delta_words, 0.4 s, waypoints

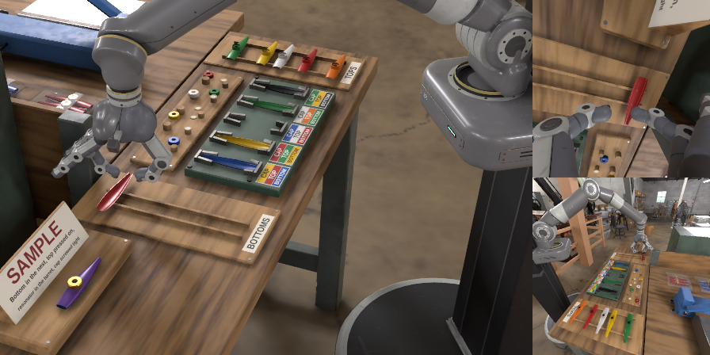R -254 921 1222, -6 100 2, -99 -7 13, 28, tips 0 -27 158, 30 124 157, 0 25 160, -30 123 159. Base. Camera 976, 0 60 80, 100 -1 0

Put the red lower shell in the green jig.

R left 37 down 5 near 1 cw 13 tipleft 1 open 1t500500500i500500500m500501499r500503498 B500500500
